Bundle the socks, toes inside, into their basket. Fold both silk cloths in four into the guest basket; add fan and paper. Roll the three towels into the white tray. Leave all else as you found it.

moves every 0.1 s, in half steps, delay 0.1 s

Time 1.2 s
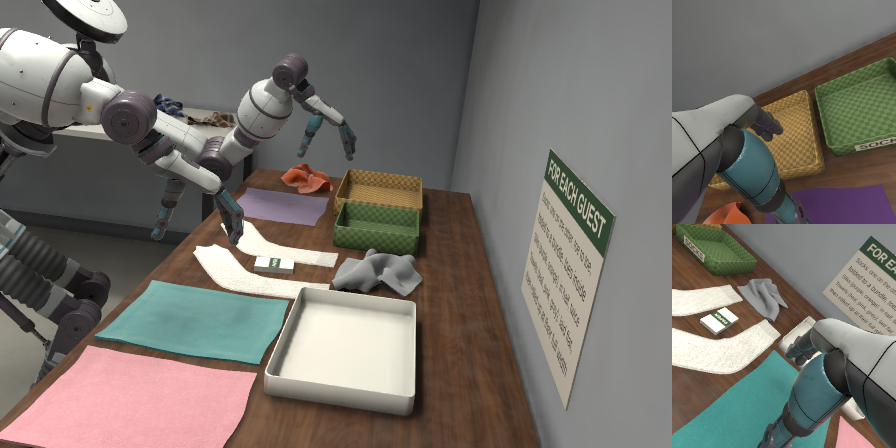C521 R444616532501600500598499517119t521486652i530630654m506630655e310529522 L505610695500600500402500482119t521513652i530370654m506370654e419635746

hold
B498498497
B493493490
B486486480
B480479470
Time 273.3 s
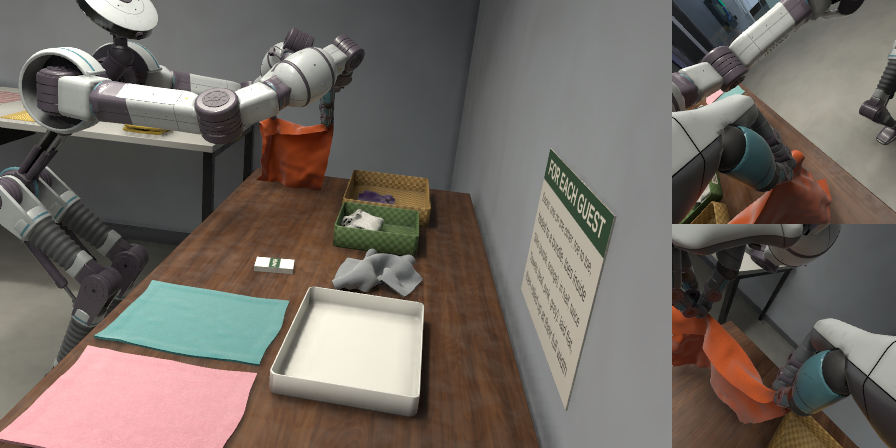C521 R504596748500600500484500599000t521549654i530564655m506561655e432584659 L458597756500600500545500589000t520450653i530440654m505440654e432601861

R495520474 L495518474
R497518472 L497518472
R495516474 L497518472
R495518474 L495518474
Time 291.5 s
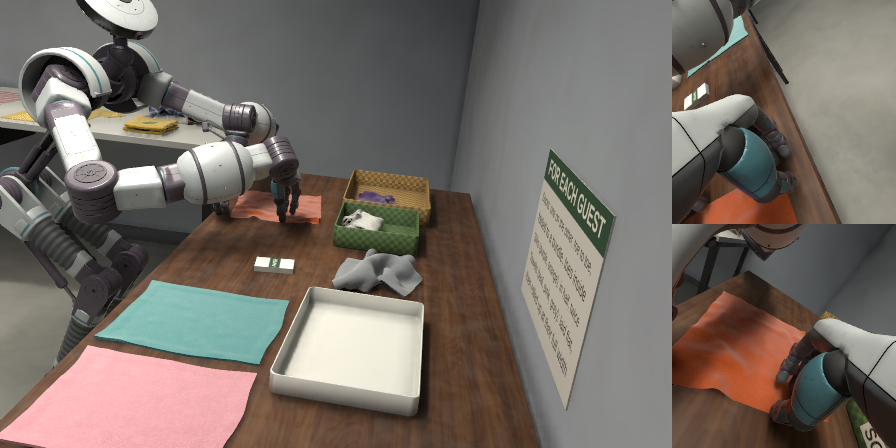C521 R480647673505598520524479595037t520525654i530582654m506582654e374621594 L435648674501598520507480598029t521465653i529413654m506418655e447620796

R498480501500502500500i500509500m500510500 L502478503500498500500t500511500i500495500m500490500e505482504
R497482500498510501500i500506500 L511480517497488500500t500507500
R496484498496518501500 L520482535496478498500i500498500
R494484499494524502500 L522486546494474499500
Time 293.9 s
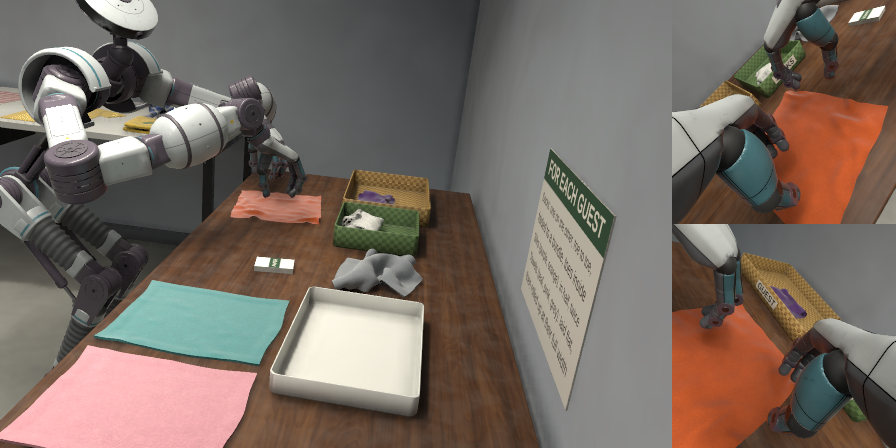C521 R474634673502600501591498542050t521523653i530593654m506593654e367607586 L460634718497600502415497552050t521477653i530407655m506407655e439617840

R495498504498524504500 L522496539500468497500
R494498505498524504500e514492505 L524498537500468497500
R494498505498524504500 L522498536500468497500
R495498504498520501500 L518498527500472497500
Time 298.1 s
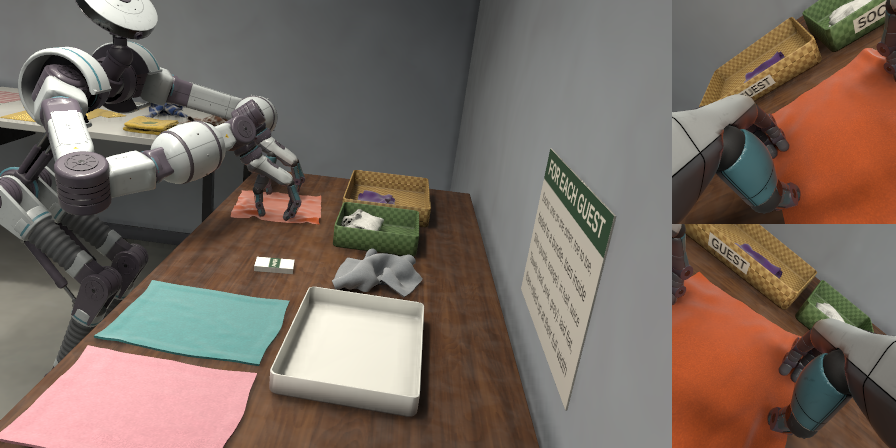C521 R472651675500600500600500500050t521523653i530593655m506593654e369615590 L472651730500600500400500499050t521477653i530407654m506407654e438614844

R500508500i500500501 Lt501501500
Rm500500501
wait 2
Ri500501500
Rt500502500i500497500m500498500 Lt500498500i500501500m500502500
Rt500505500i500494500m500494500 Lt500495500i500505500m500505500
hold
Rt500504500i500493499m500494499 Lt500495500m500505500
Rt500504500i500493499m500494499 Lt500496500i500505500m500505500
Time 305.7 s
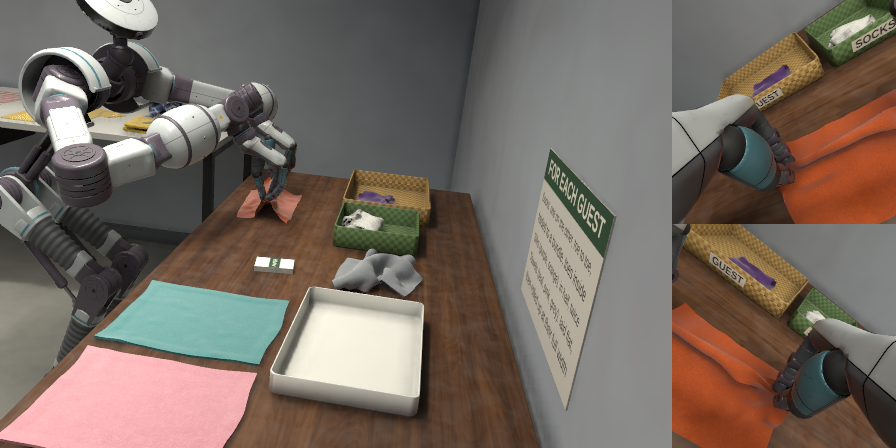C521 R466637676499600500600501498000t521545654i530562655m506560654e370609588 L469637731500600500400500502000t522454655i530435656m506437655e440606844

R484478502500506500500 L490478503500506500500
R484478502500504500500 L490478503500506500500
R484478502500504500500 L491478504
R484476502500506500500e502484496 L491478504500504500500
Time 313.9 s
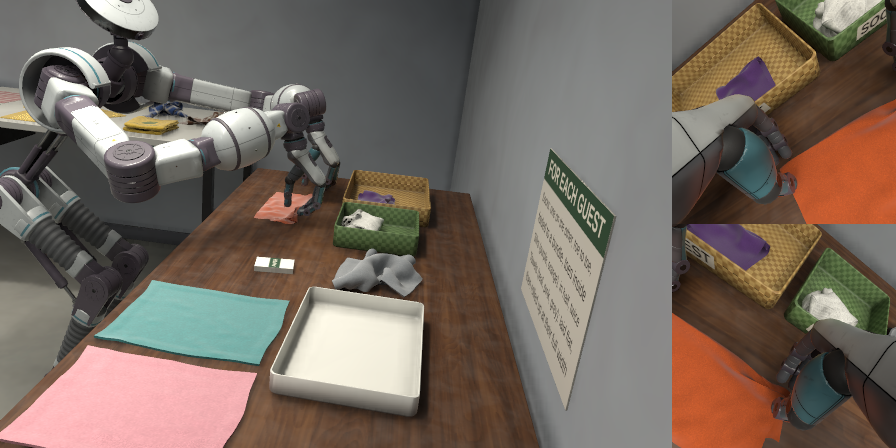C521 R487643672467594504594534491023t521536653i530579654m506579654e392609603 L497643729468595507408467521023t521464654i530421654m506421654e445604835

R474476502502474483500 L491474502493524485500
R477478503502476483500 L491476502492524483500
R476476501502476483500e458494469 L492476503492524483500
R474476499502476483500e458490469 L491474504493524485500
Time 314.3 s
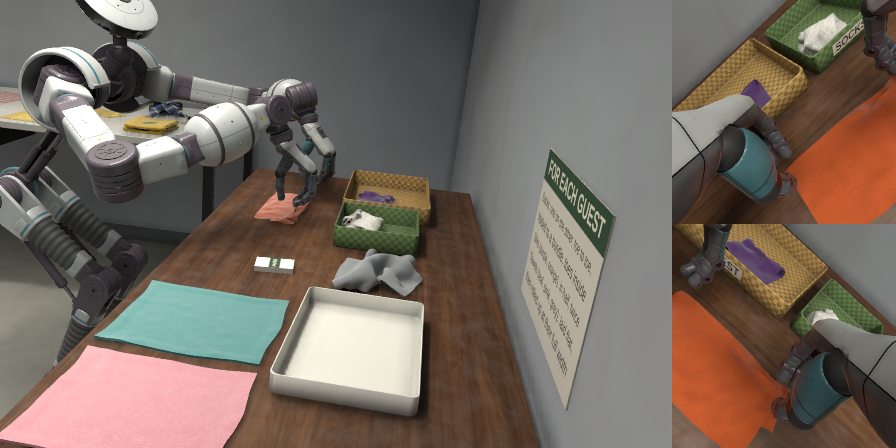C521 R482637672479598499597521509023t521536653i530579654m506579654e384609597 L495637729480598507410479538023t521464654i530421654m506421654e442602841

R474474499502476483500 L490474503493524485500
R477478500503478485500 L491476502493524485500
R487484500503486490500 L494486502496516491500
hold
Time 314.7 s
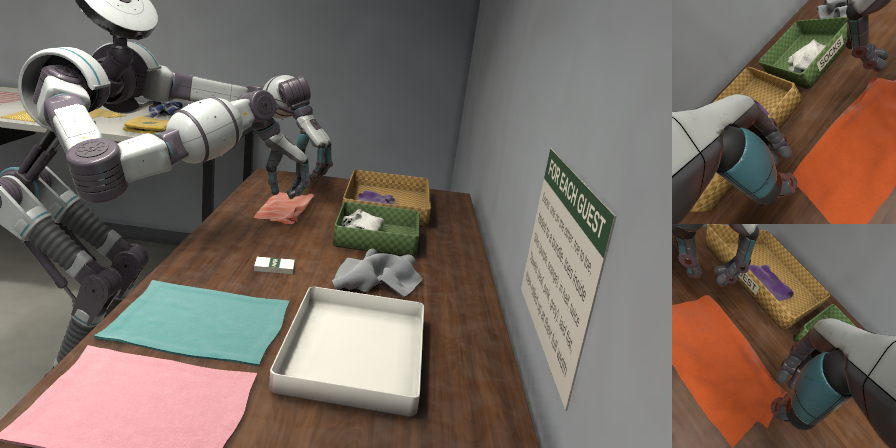C521 R477632672493600498596507527023t521536653i530579654m506579654e375607590 L494632729494600504417493555023t521464654i530421654m506421654e439602848

L500502500
hold
hold
hold
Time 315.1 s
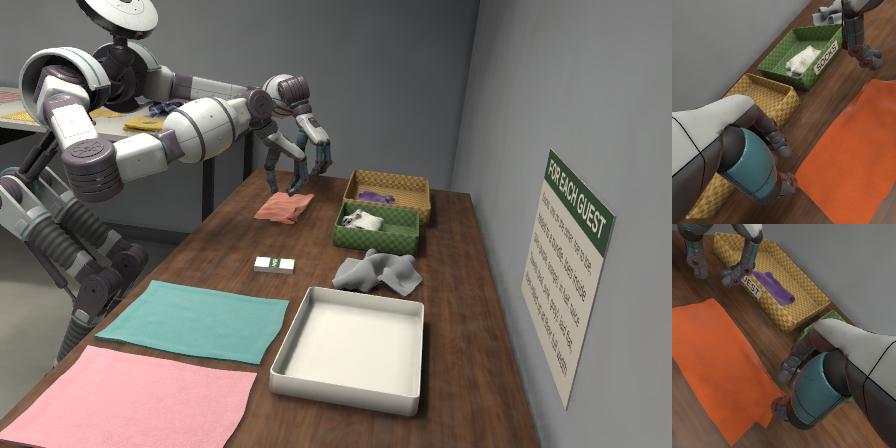C521 R477632672493600498596507527023t521536653i530579654m506579654e375607590 L494632730494600504417493556023t521464654i530421654m506421654e439602848

R498510497500494497500t500499500i500501500m500501500
R496522495501490494500
R497530492502488496500
R497528492504488495500
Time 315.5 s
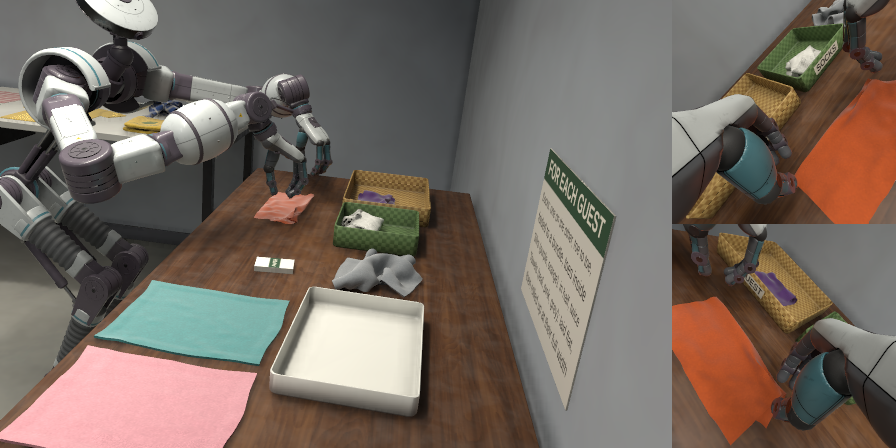C521 R476634671496600498595505532024t521536653i530580654m506580654e372609589 L494632730494600504417493556023t521464654i530421654m506421654e439602848

R497528492504488495500
R497528492502488493500
R498526494502488493500
R497526492502488496500
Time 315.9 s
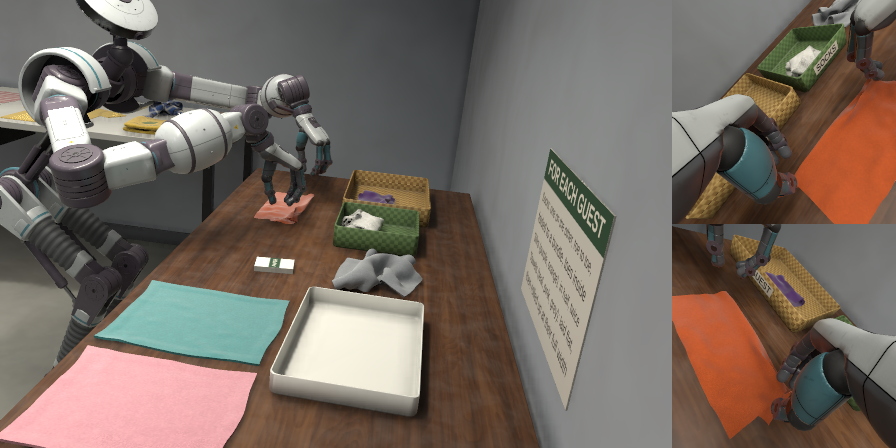C521 R476640670500600499592501540024t521535653i530580654m506580654e367611587 L494632730494600504417493556023t521464654i530421654m506421654e439602848

R499522496
R499518498502498499500
R501514502
R500512500
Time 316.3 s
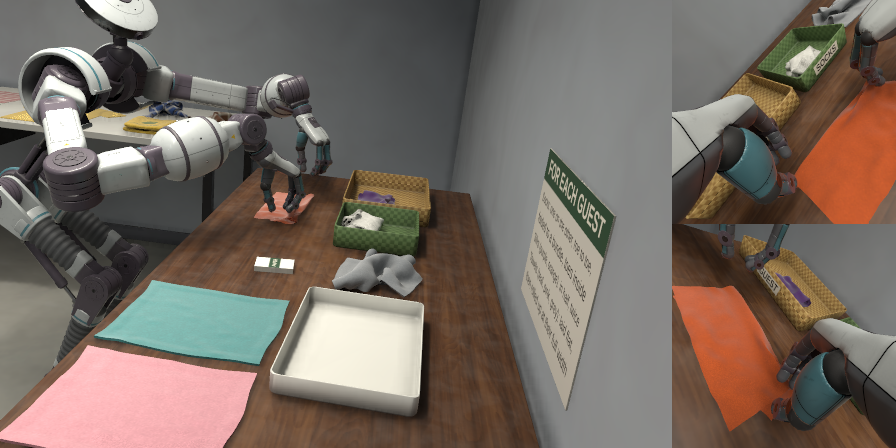C521 R476644669501600500590499544024t521535653i530580654m506580654e365612587 L494632730494600504417493556023t521464654i530421654m506421654e439602848

R500514500
R500514500
R500514500
R500512500
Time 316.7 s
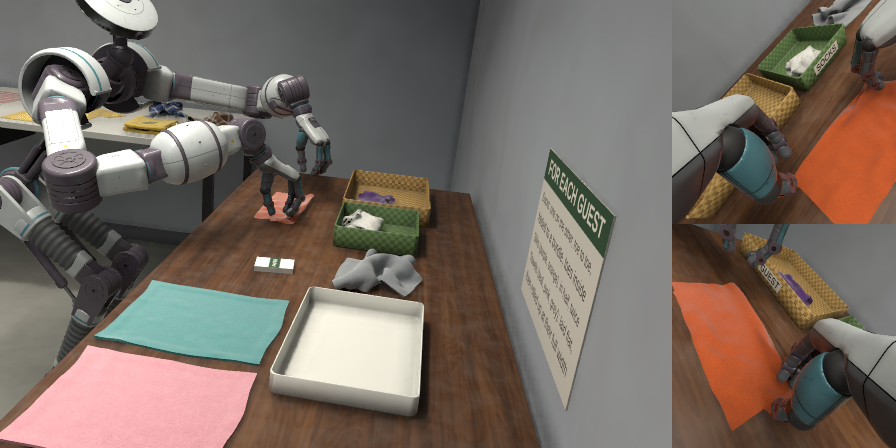C521 R476647669501600501590498544024t521535653i530580654m506580654e365614587 L494632730494600504417493556023t521464654i530421654m506421654e439602848

R500508500
hold
R500500500
hold
R500502500
R500506500
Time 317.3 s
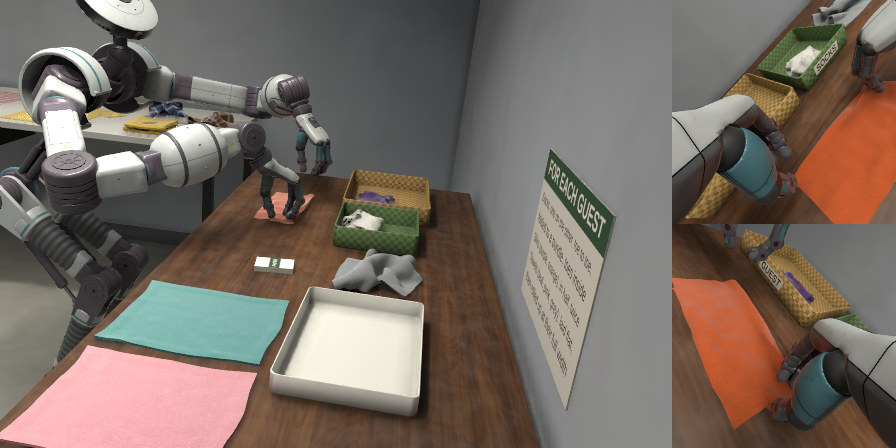C521 R476648669501600501590498544024t521535653i530580654m506580654e364614587 L494632730494600504417493556023t521464654i530421654m506421654e439602848

R500512500
R500514500
R500514500e500496500
hold
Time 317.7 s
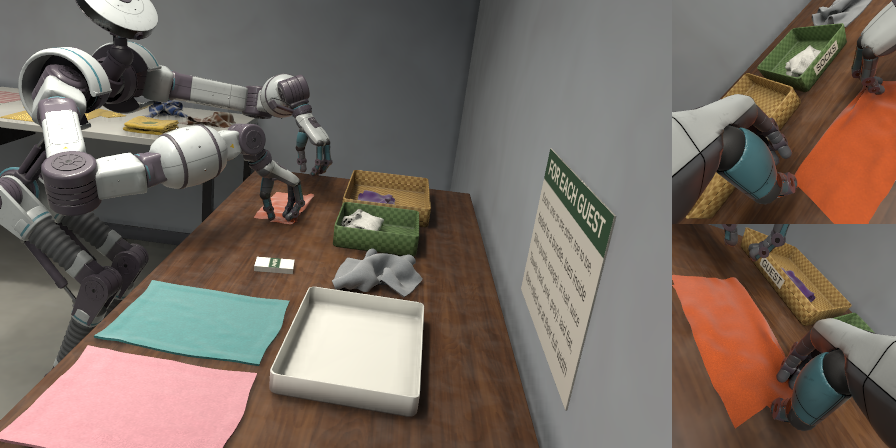C521 R476650669501600501590498544024t521535653i530580654m506580654e364615587 L494632730494600504417493556023t521464654i530421654m506421654e439602848

hold
hold
R500506500t500504500i500498500m500499500
Rt501505499i500497499
R503506500500504500500t500497500i500505500m500506500
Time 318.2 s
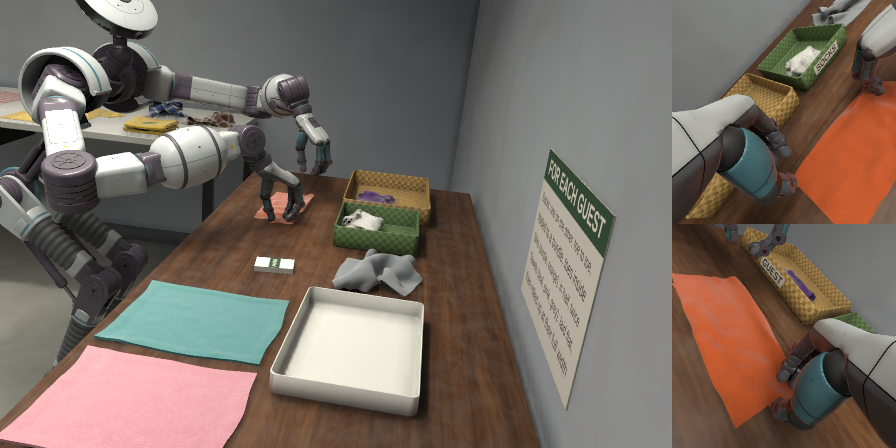C521 R476651669502600501590498544023t521536653i530579654m506579654e364614587 L494632730494600504417493556023t521464654i530421654m506421654e439602848

R506506501500508500500t500482501i500519501m500518501
R507506500500510500500t500471501i500528501m500522501
R507506500500512500500t500471500i500526500m500526500
R507506500500512500500t500476499i500519499m500521499
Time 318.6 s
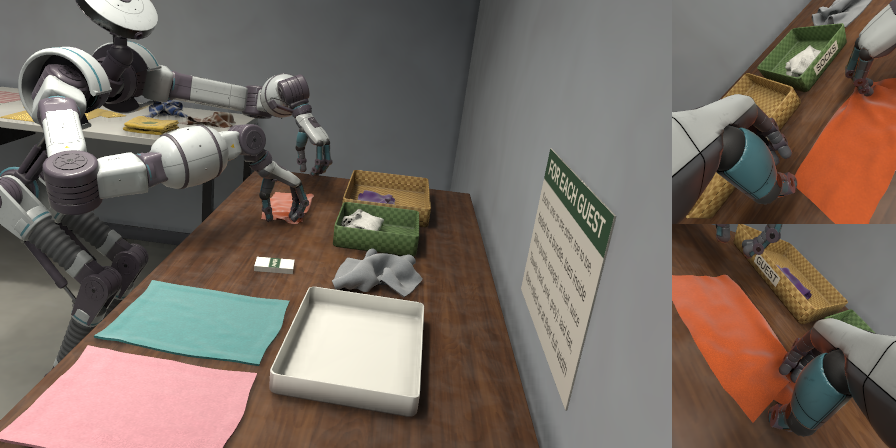C521 R477651669502600501593498538066t521515653i530603655m506599654e365615587 L494632730494600504417493556023t521464654i530421654m506421654e439602848

R507506500500512500500t500483498i500512498m500517499
R507504500500512500500i500502500m500511500
R509504498500512500500i500496500m500505500
R509504498498512501500t500503501i500495501m500502501
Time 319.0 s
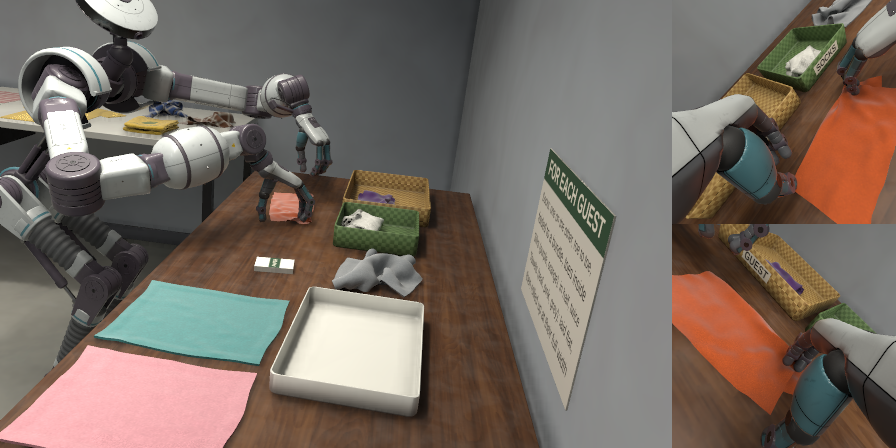C521 R479651669502600501595498531094t521500652i530613654m506615653e366615588 L494632730494600504417493556023t521464654i530421654m506421654e439602848

R509504498498512501500t500507502m500499501
R509504498498512501500t500508501i500498500m499497501
R508504497500512500500t500507501i500499500m499496501
R508504497500512500500t501506500m499496501
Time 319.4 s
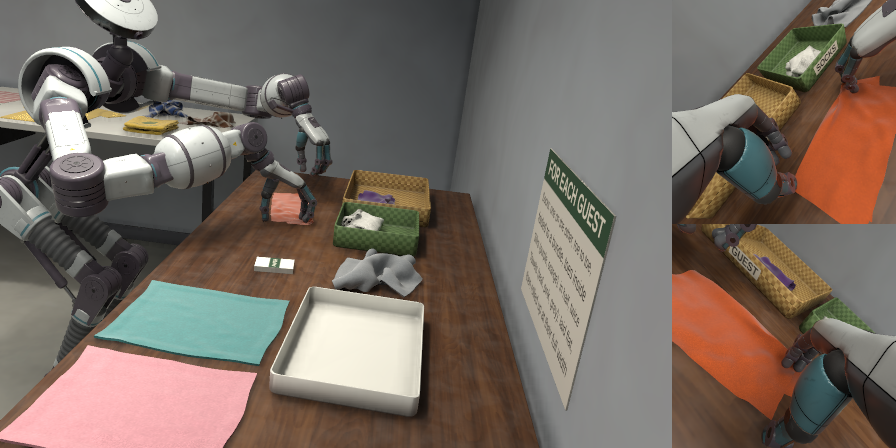C521 R480651669502600500597498522085t521505653i530608654m506613654e368616589 L494632730494600504417493556023t521464654i530421654m506421654e439602848

R509504496500512500500t500505500m500496500
R509506496501512502500m500496500
R509506496498512501500t500503500
R508506497498512501500m500497500
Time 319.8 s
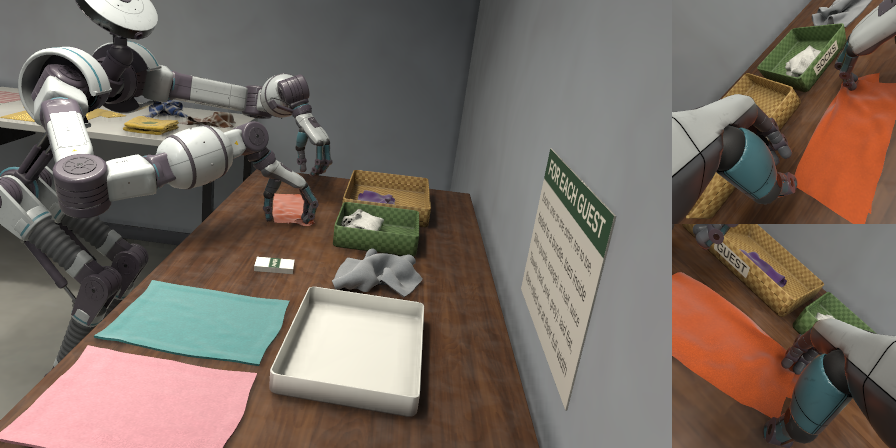C521 R482651668502600500599498514080t521508653i530608654m506609654e369617590 L494632730494600504417493556023t521464654i530421654m506421654e439602848

R506506495500512500500m500498501
hold
R503504498t501501501
hold
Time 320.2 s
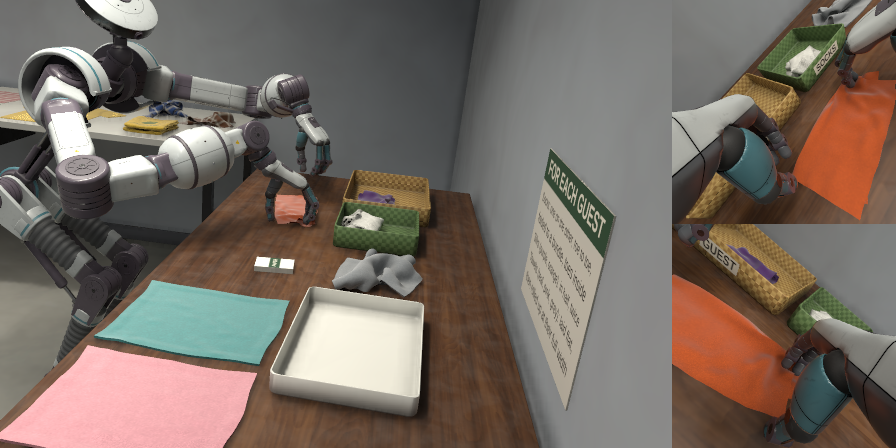C521 R483651668502600500600498509078t521509653i530608654m506607655e370617591 L493632730494600504417493556023t521464654i530421654m506421654e439602848

R502506499m499501500
hold
hold
R500490500t500500499m500501500
R499474498
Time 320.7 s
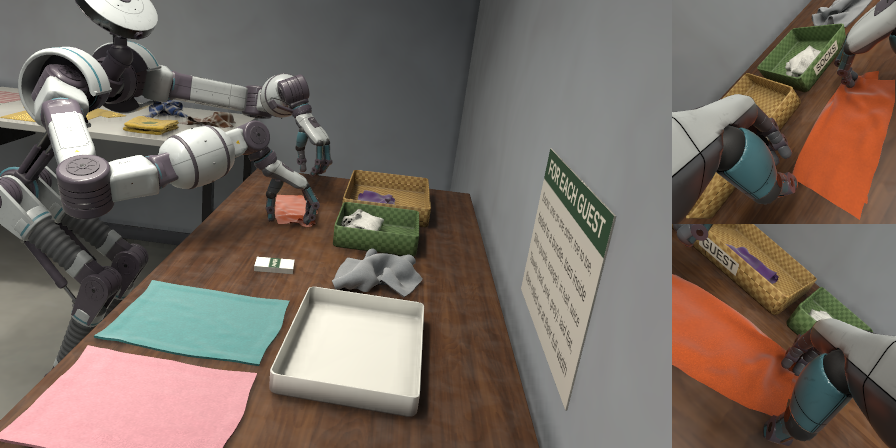C521 R483650668502600500600498509078t522509654i530608654m505608655e370617591 L494632730494600504417493556023t521464654i530421654m506421654e439602848

R497460500t500499499
R499460498t500498500e508478497
R508472494500502493500
R518486484501506484500
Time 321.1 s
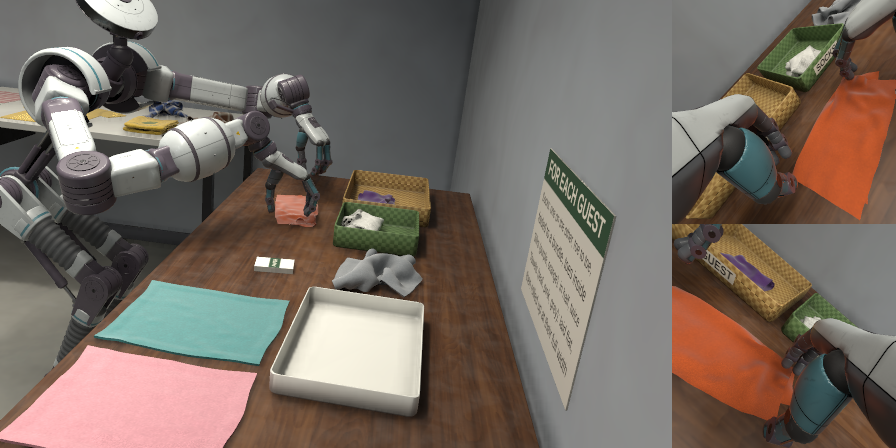C521 R483643667504600500600496509080t522508653i530608654m505608655e371614590 L494632730494600504417493556023t521464654i530421654m506421654e439602848

R521496481501508479500
R521496479501508479500
R523496480500506477500
R522498483501504479500
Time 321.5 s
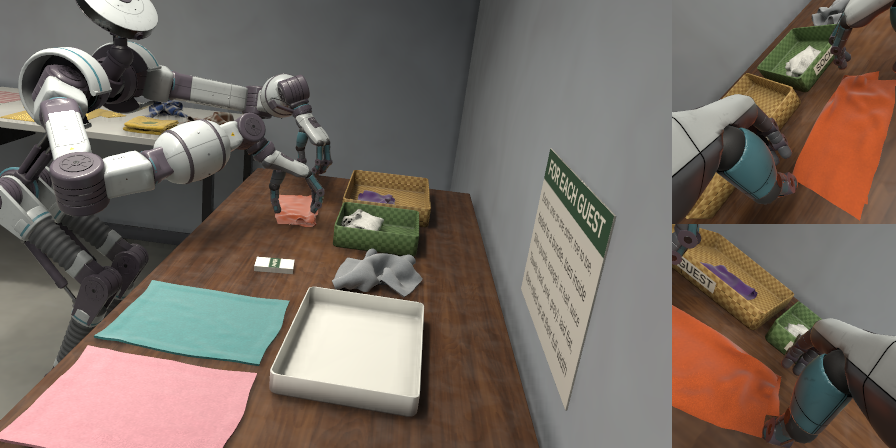C521 R489642663518598500598482503080t522507653i530608654m505608655e367616588 L494632730494600504417493556023t521464654i530421654m506421654e439602848

R514500489502504486500
R505500496501502494500
R500500500
hold
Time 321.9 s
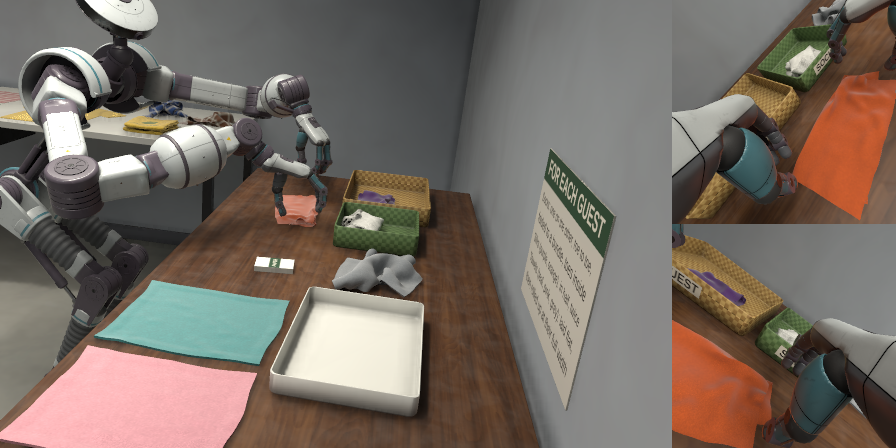C521 R491641662524597500597476502080t522507653i530608654m505608655e365617588 L494632730494600504417493556023t521464654i530421654m506421654e439602848

Rt500502500i500498500m500498500
R502506499t500506500i500494500m500495500
R502512499t500509500i500491500m500491500
R502518499t500511500i500489500m500489500
R500516497t500511500i500489500m500489500
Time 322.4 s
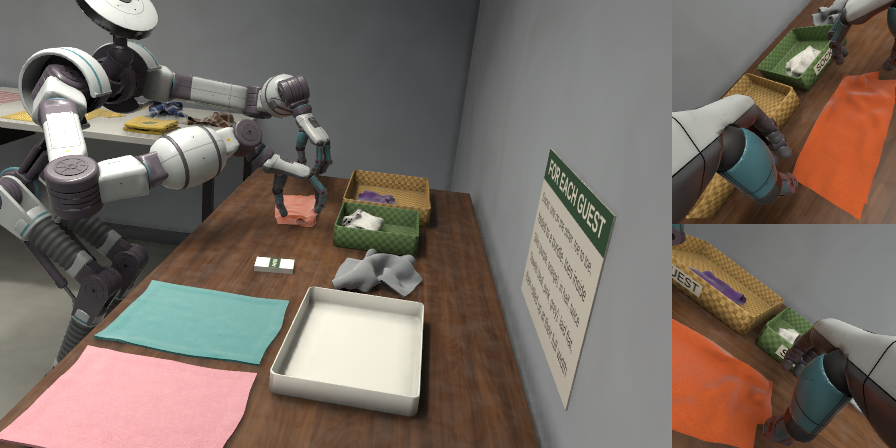C521 R491643662524597500597476502067t522514653i530601654m505602655e365618588 L494632730494600504417493556023t521464654i530421654m506421654e439602848

R499510498t500510500i500489500m500489500
Rt500509500i500489500m500489500
Rt500509500i500489500m500489500
Rt500509500i500490500m500493500
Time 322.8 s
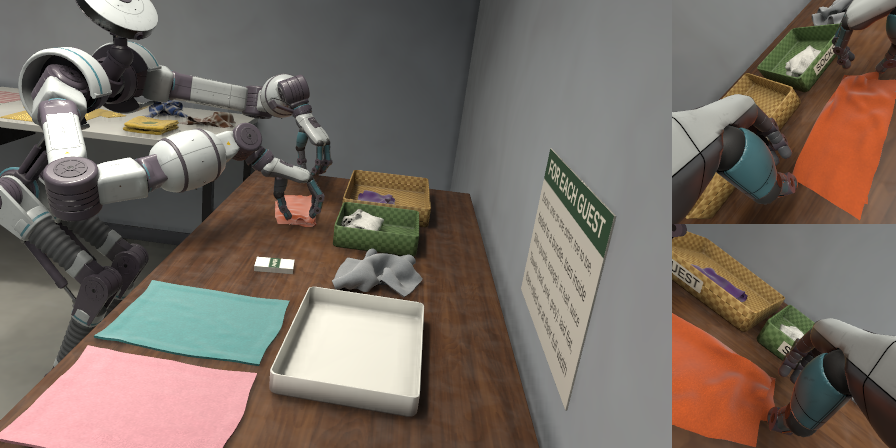C521 R491645662524597500597476502042t522526653i530587655m505588655e364618588 L494632730494600504417493556023t521464654i530421654m506421654e439602848

Rt500510500i500495500m500495500
Rt500501500m500498500
Rt500510497i500492498m500494498
Rt499500500i500499500m500498500
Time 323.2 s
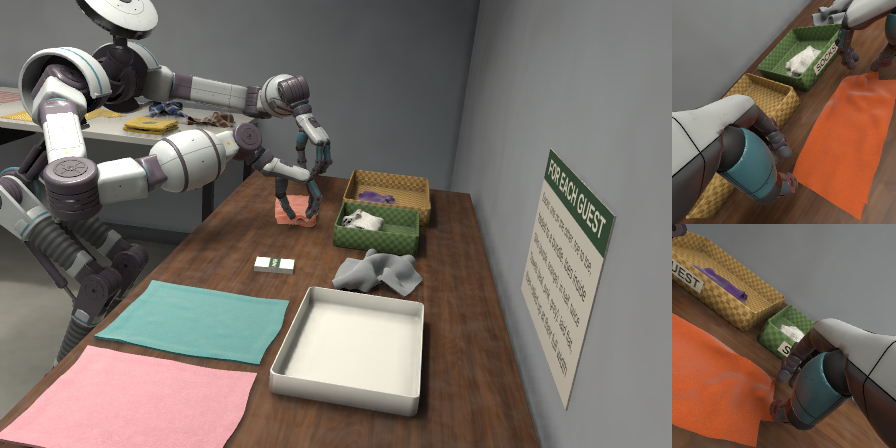C521 R491645662524597500597476502027t522534653i529580655m506581655e364618588 L494632730494600504417493556023t521464654i530421654m506421654e439602848

Rt500502500i500499500m500499500
Rt501509498i500495498m500497499
Rt500499500i500501500m501500500
Rt500501500i501500500m500499500
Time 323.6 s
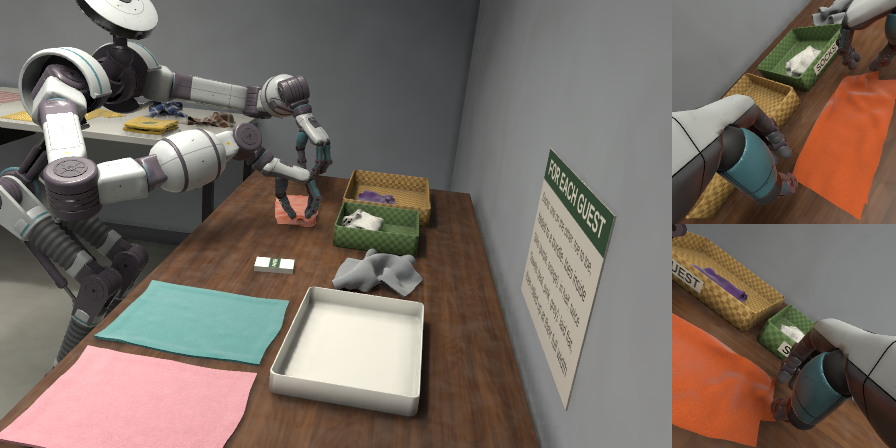C521 R491645662524597500597476502016t522540652i529575653m506578654e364618588 L494632730494600504417493556023t521464654i530421654m506421654e439602848

Rt500505499i500498500m500498500
Rt500499501i500502501m500501501
Rt500497501i500503501
hold
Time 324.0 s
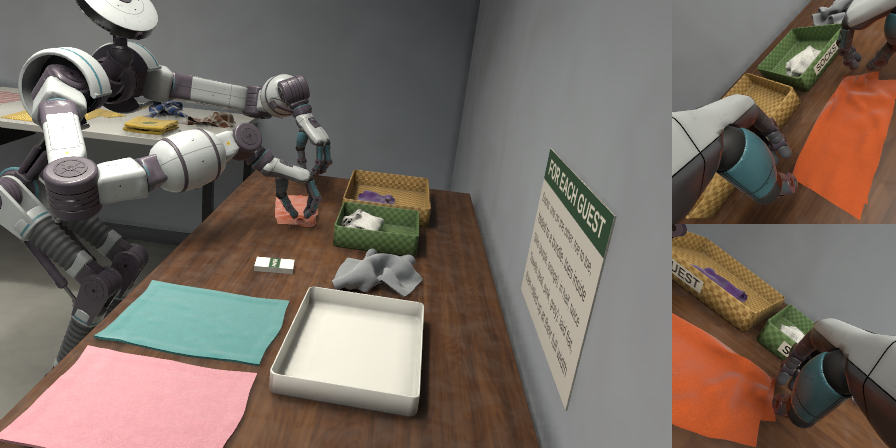C521 R491645662524597500597476502015t522541652i530576654m506577654e364618588 L494632730494600504417493556023t521464654i530421654m506421654e439602848

Rm500501500
hold
R500502500
R500506500
R500512500
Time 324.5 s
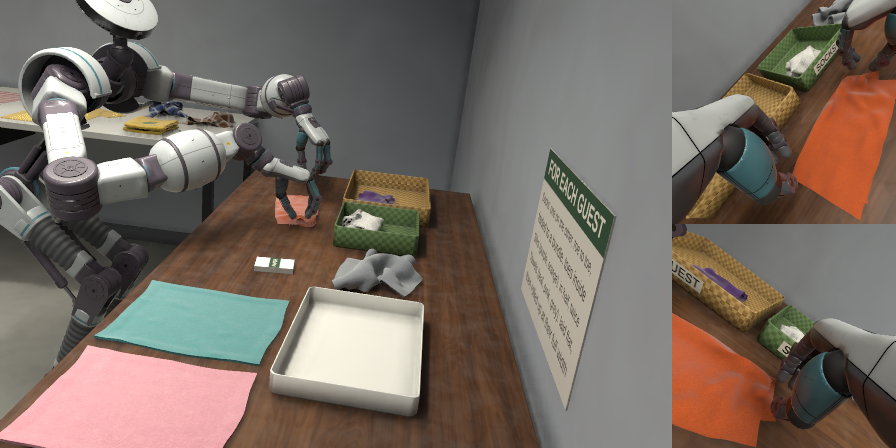C521 R491645662524597500597476502022t522537653i530579655m506579655e364618588 L494632730494600504417493556023t521464654i530421654m506421654e439602848

R500514500
R500514500
R500514500
R500514500
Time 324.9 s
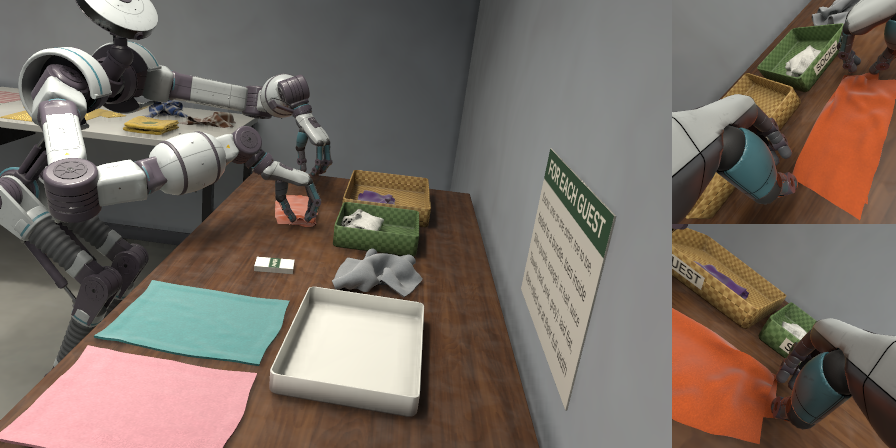C521 R491648662524597500597476502022t522537653i530579655m506579655e364620588 L494632730494600504417493556023t521464654i530421654m506421654e439602848

hold
hold
hold
R500502500
R500504500
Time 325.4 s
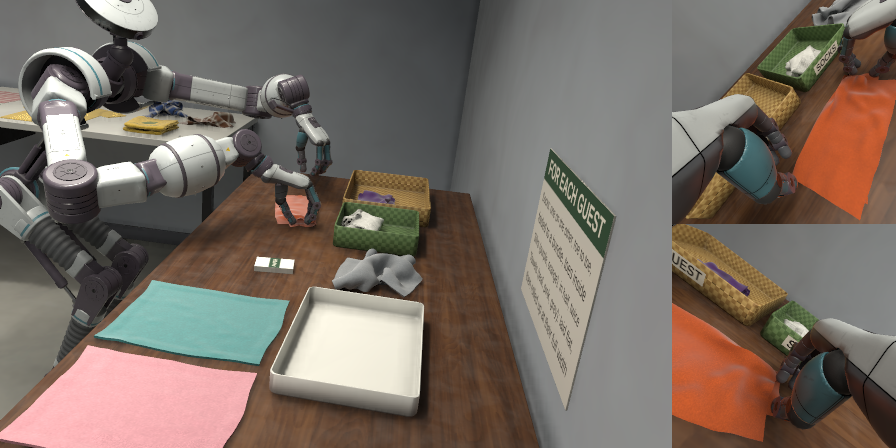C521 R491649662524597500597476502022t522537653i530579655m506579655e363620588 L494632730494600504417493556023t521464654i530421654m506421654e439602848

hold
hold
R497504500
R494504499
R492504499
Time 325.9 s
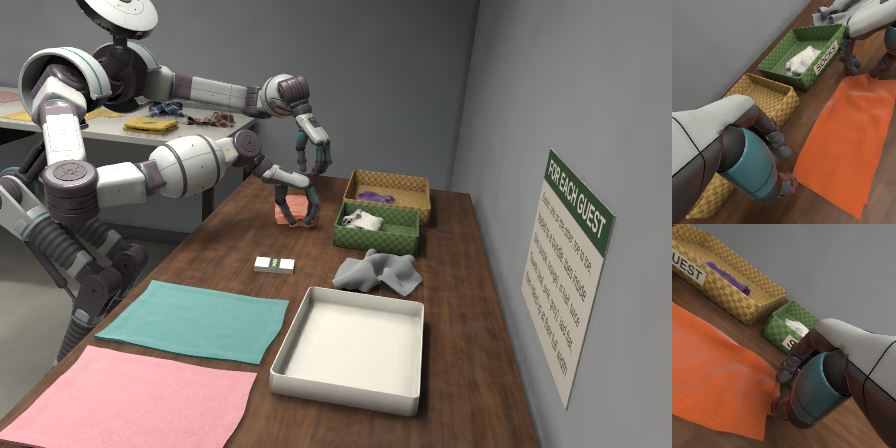C521 R491649662524597500597476502022t522537653i530579655m506579655e363620588 L494632730494600504417493556023t521464654i530421654m506421654e439602848

R487504500t499498501
R487504500e490492493
R487502500t499496501
R487502500
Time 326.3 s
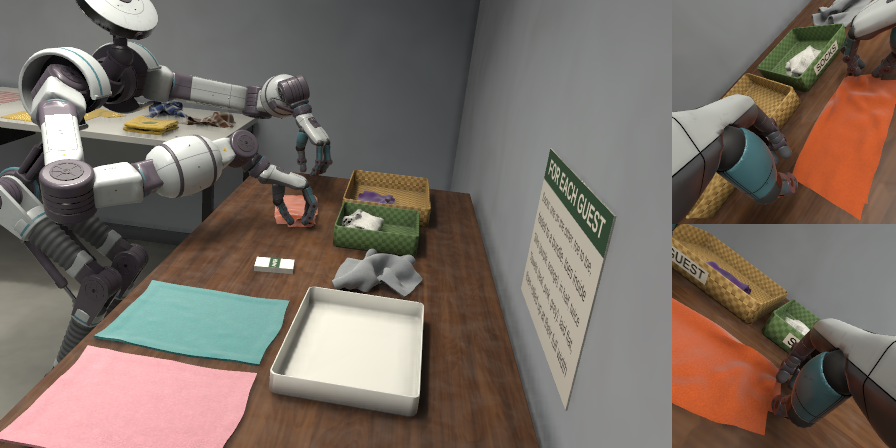C521 R488650661524597500597476502019t522540653i530579655m506579655e362620587 L494632730494600504417493556023t521464654i530421654m506421654e439602848

R486504501t499495501
R486504498t499494501
R486504498
R486504498t499493501
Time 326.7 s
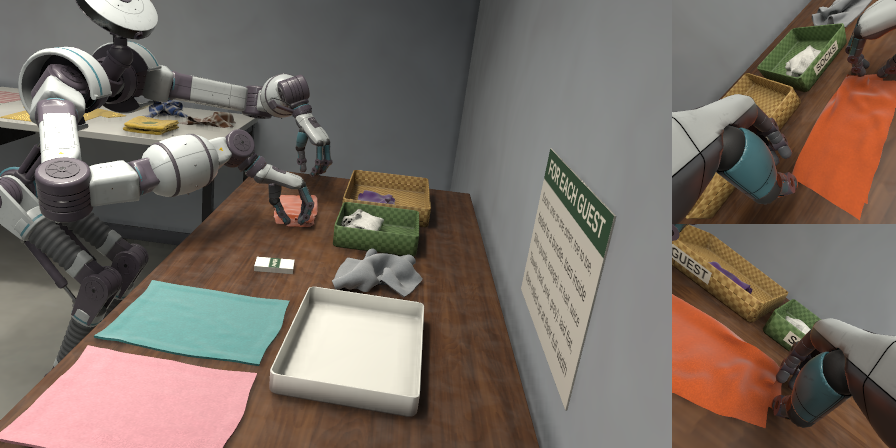C521 R486650661524597500597476502020t521539653i530579655m506579655e359619586 L494632730494600504417493556023t521464654i530421654m506421654e439602848

R486504501
R486504501t500493501
R486504501
R487504500
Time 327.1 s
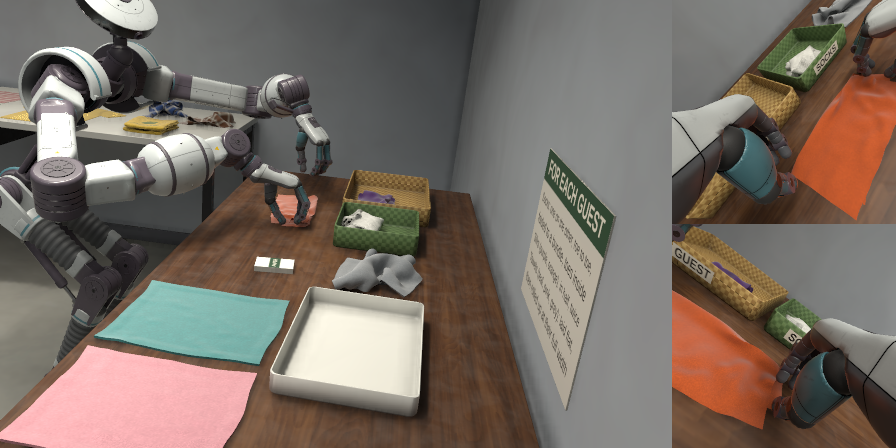C521 R483649661524597500597476502021t521537653i530579655m506579655e358618585 L494632730494600504417493556023t521464654i530421654m506421654e439602848

R487504500
R486506498t500495502
R486506498
R490504500
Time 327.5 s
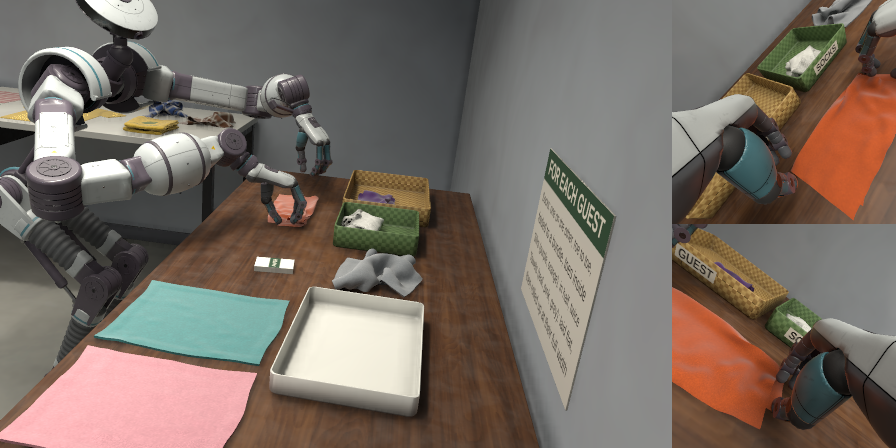C521 R481649661524597500597476502022t521537653i530579655m506579655e356618584 L494632730494600504417493556023t521464654i530421654m506421654e439602848

hold
Rt500493501
hold
Ri500509500
hold
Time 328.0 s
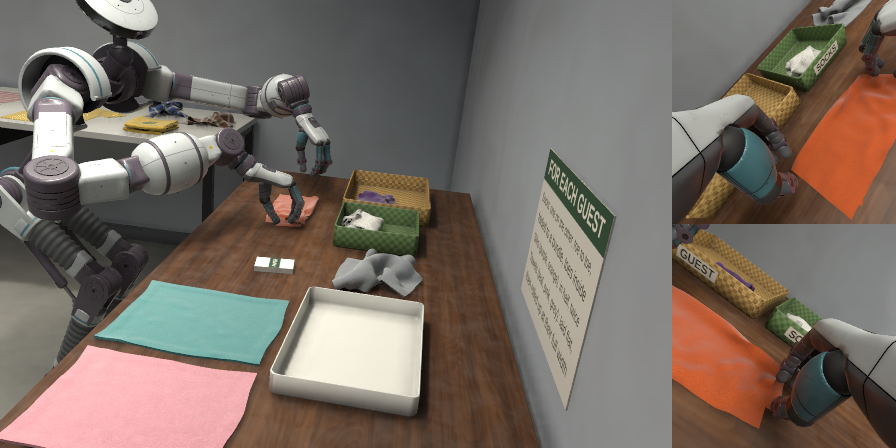C521 R479649661524597500597476502022t521537654i530579655m506579655e355617584 L494632730494600504417493556023t521464654i530421654m506421654e439602848

Ri500509500
Ri500511500
hold
hold
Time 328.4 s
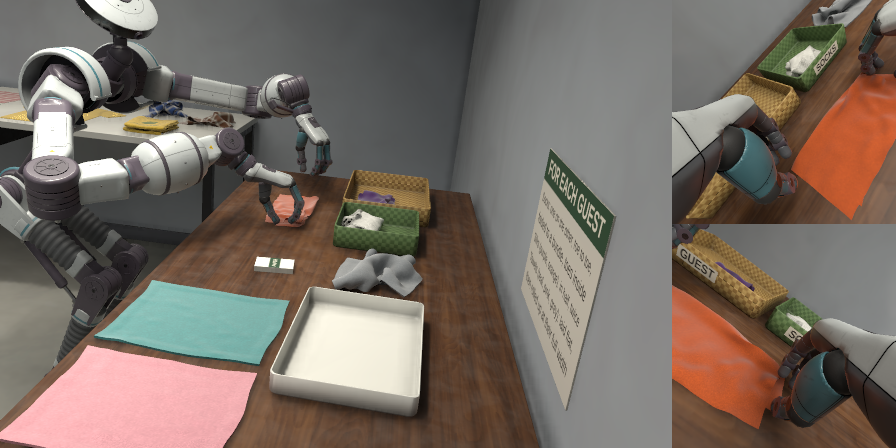C521 R479649661524597500597476502028t522537654i530590655m506579655e355617584 L494632730494600504417493556023t521464654i530421654m506421654e439602848

hold
hold
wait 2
R501508502499496506500
R502508503500490510500
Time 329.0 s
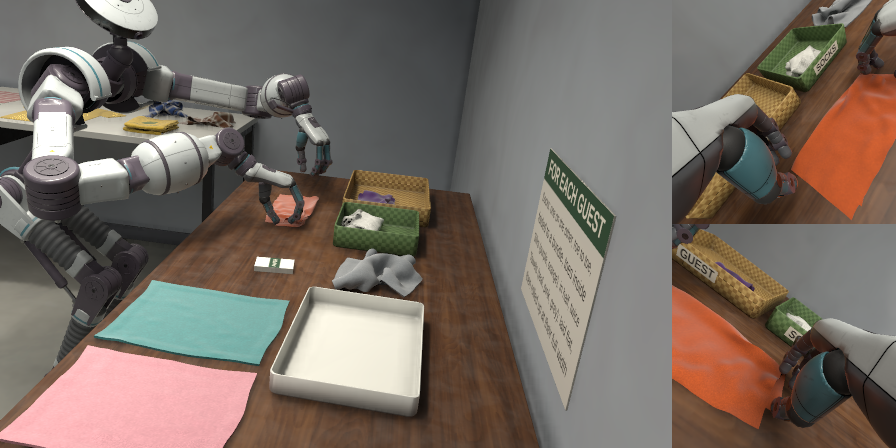C521 R479649661523597500597477503031t522537654i530596655m506579655e355617584 L493632730494600504417493556023t521464654i530421654m506421654e439602848

R504510502500488513500
R502510503500488513500
R502510503498488514500
R502510503497486512500
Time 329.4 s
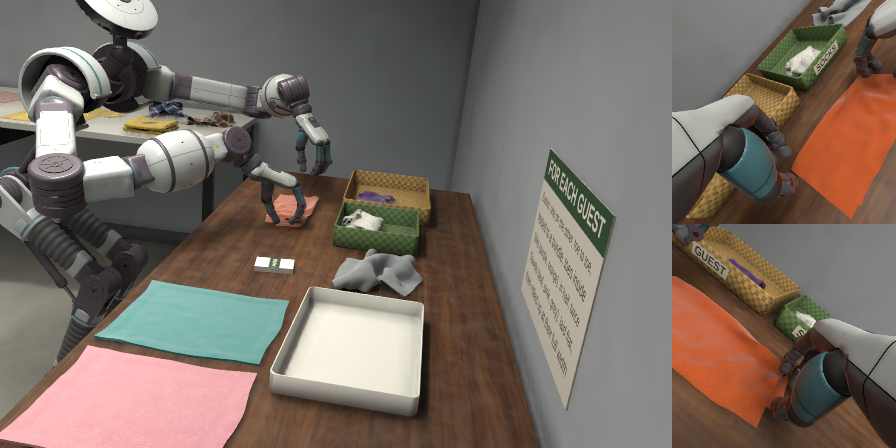C521 R480650662514599501598486511030t521537653i530596655m506579655e358616585 L494632730494600504417493556023t521464654i530421654m506421654e439602848

R503510500498486514500
R501510502500488513500
hold
hold
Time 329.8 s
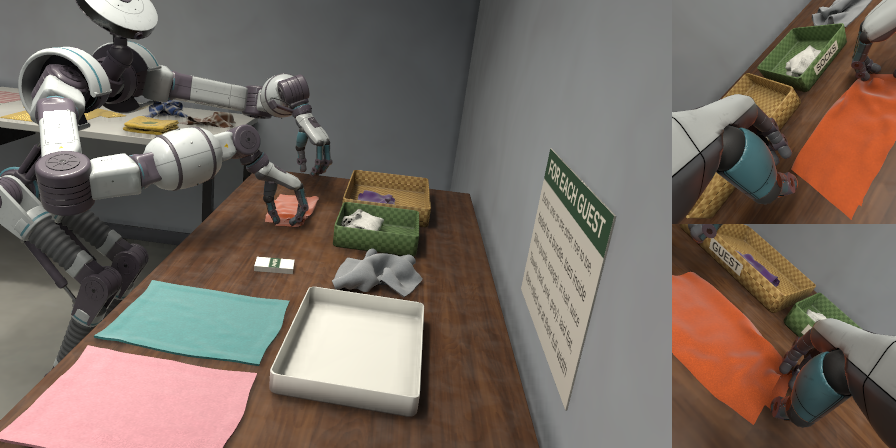C521 R480650662506600501598494519030t522537654i530596655m506579655e361615586 L494632730494600504417493556023t521464654i530421654m506421654e439602848

hold
Ri500516500
hold
Ri500515500
Ri500509500
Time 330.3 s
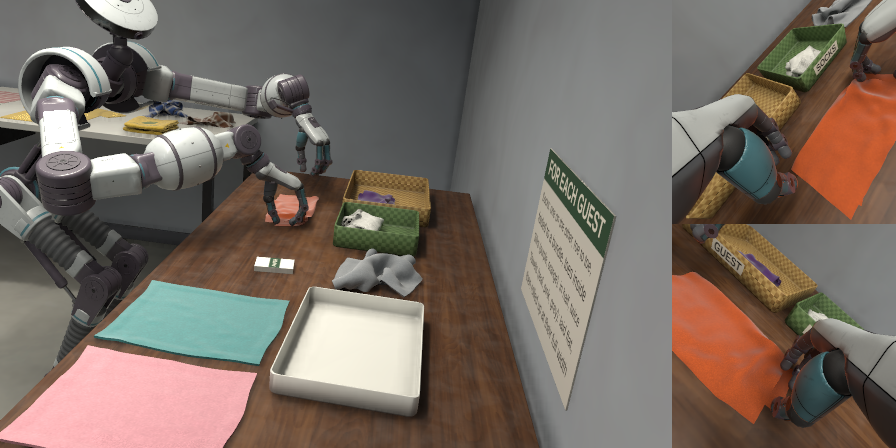C521 R480650662506600501598494519036t522537654i530608655m506579655e361615586 L494632730494600504417493556023t521464654i530421654m506421654e439602848

Ri500506500
hold
hold
hold
hold
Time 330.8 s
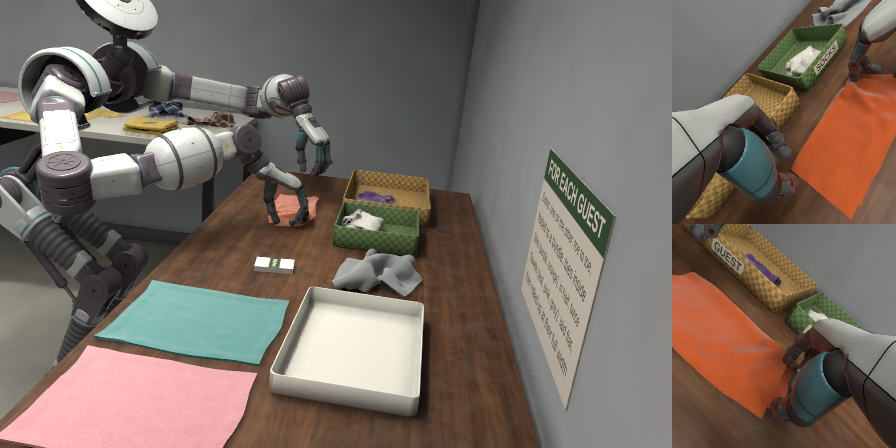C521 R480650662506600501598494519041t522537654i530617655m506579655e361615586 L494632730494600504417493556023t521464654i530421654m506421654e439602848

R500508500498504501500e503496500
R500508497500510503500
R500508497500514503500
R500508497500516503500
R500508497498516501500
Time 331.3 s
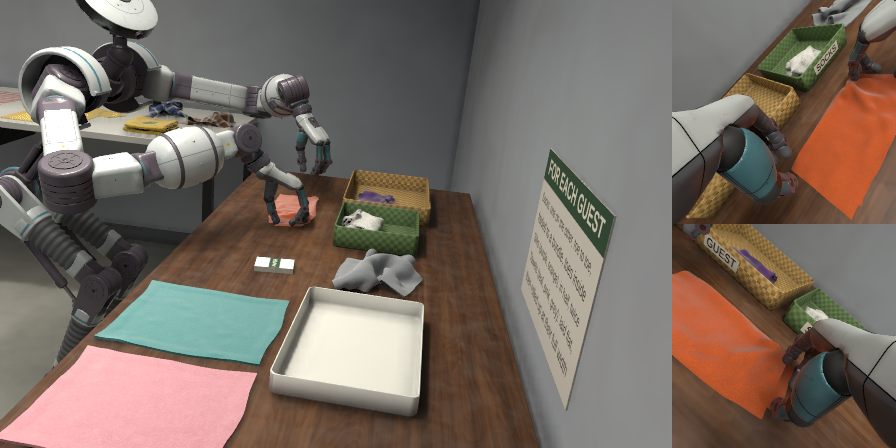C521 R480650662505600501599495512042t522536654i530617655m506579655e363614586 L494632730494600504417493556023t521464654i530421654m506421654e439602848

R500508497498514501500
R499508498500510500500
R500508500500504500500
hold
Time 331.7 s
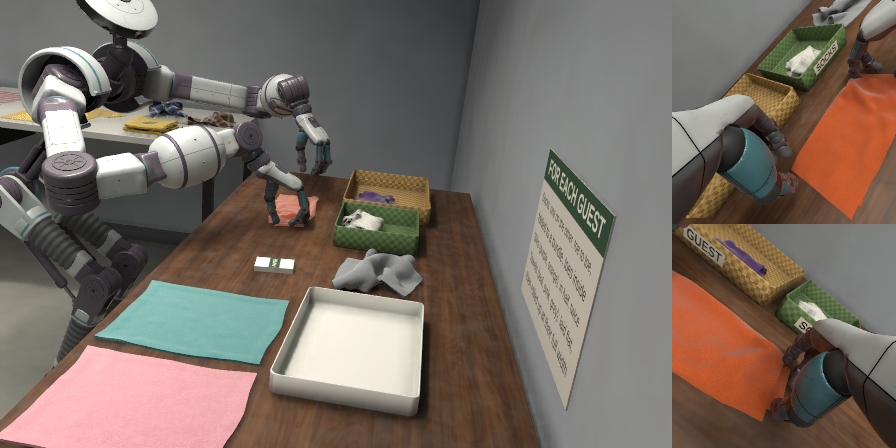C521 R480650661504600500600496503043t522535654i530617655m506579655e364615587 L494632730494600504417493556023t521464654i530421654m506421654e439602848

hold
Ri500502500
hold
Ri500502500
Ri500503500
hold
Ri500503500
Ri500503500
Ri500503500
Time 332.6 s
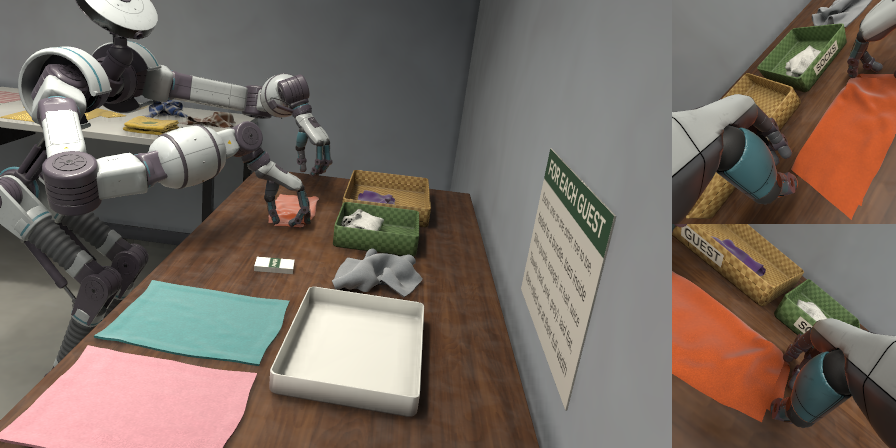C521 R480650661504600500600496503046t522535654i530625655m506579655e364615587 L494632730494600504417493556023t521464654i530421654m506421654e439602848

Ri500504499
Ri500506499
Ri500506498
Ri500504499
Ri500503499
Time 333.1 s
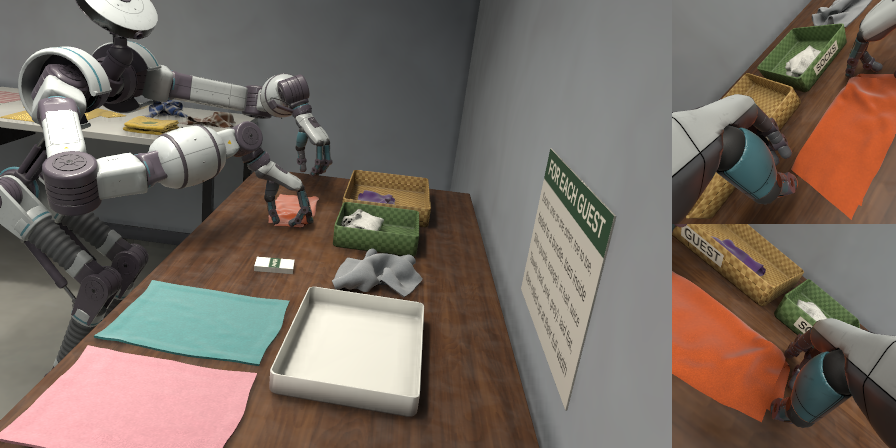C521 R480650661504600500600496503050t522535654i530632653m506579655e364615587 L494632730494600504417493556023t521464654i530421654m506421654e439602848

R498504501
R498488501i500502499
R498470501
R500452500i500501500
R500452500i500499501
